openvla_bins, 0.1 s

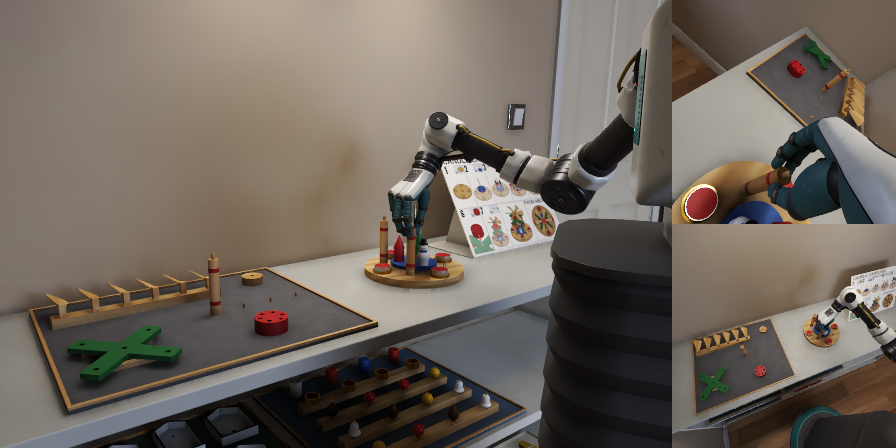R 173 13 1228, 0 98 21, -74 14 -65, 13, tips 15 33 124, 24 62 125, 6 62 126, -10 40 62, -21 39 56. Base. Camera 1205, 0 -98 -20

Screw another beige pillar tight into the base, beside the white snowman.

128 128 128 128 128 128 1 128 128 128 128 128 128 128 128 128 128 128 128 128 129 126 128 128 128
